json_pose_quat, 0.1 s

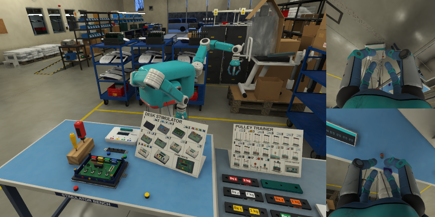R 311 -86 91, -1 0 -100, -93 -36 1, 26, tips 0 -20 123, 19 0 123, 0 20 123, -19 0 123. L 155 621 324, 1 -1 -100, 76 65 0, 32, tips 0 23 123, 23 0 123, 0 -23 123, -23 0 123. Base. Camera 1183 -758 800, -76 46 -45, 53 85 -2
{"right": {"position": [0.311, -0.086, 0.091], "rotation": [0.004, 0.824, -0.566, -0.004], "gripper": 0.026, "thumb": [0.000, -0.020, 0.123], "index": [0.019, 0.000, 0.123], "middle": [0.000, 0.020, 0.123], "ring": [-0.019, 0.000, 0.123]}, "left": {"position": [0.155, 0.621, 0.324], "rotation": [0.008, 0.421, 0.907, -0.001], "gripper": 0.032, "thumb": [0.000, 0.023, 0.123], "index": [0.023, 0.000, 0.123], "middle": [0.000, -0.023, 0.123], "ring": [-0.023, 0.000, 0.123]}, "base": [0.000, 0.000, 0.000]}

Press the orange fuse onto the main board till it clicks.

{"right": {"ring": [-0.020, 0.000, 0.123]}, "left": {"gripper": 0.033, "ring": [-0.024, 0.000, 0.123]}}
